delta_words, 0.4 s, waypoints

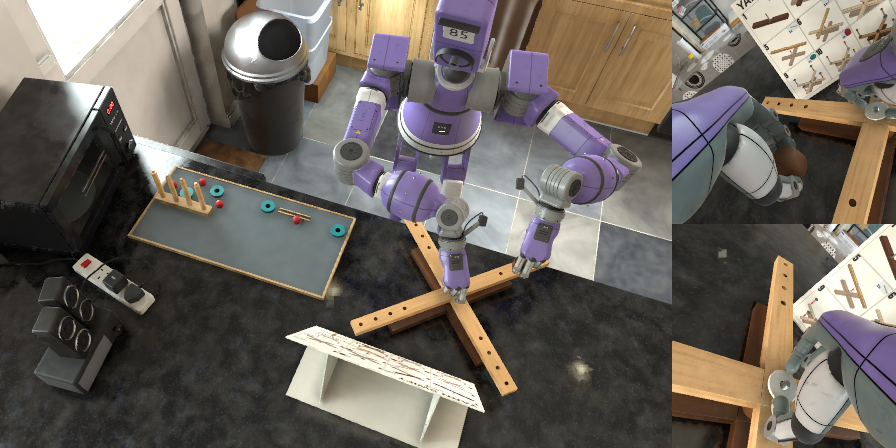R 311 1265 662, 0 100 0, 9 0 -100, 17, tips 17 24 107, 17 68 108, 6 44 63, -10 43 56. L 457 1152 677, 0 100 0, 35 0 94, 27, tips 15 -26 124, 24 -69 125, 6 -67 126, -10 -43 55. Base. Camera 1345, 1 82 57, 100 -1 0

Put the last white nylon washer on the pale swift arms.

R down 6 close 15t500503498i501496498m500500500r500499500 L close 14t501490498i498506499m500506497r500501501 B500500500
